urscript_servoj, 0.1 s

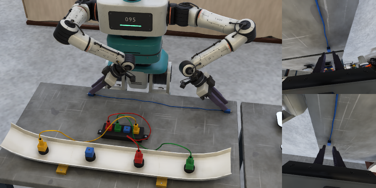R joints 103 3 -121 109 105 -101 14, 309 -167 46, -5 -70 -71, 100 -6 0, 30. L joints 101 65 -125 127 56 -107 -29, 350 457 45, 5 70 -71, -100 7 0, 30. Torso joints 326. Base. Camera 1616 262 1192, -74 -11 -66, -13 99 -2
servoj([1.7927, 0.0467, -2.1058, 1.9062, 1.8241, -1.7661, 0.2371]) # right
rq_move(196) # right
servoj([1.7595, 1.1263, -2.1773, 2.2221, 0.9814, -1.8674, -0.5034]) # left
rq_move(196) # left
set_torso([0.326])
set_base([0.000, 0.000, 0.0000])

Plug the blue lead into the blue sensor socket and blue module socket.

servoj([1.7607, 0.0496, -2.1376, 1.9070, 1.7838, -1.7421, 0.2407]) # right
servoj([1.7253, 1.1331, -2.1953, 2.1980, 0.9396, -1.8313, -0.5032]) # left
set_base([0.000, 0.000, 0.0001])
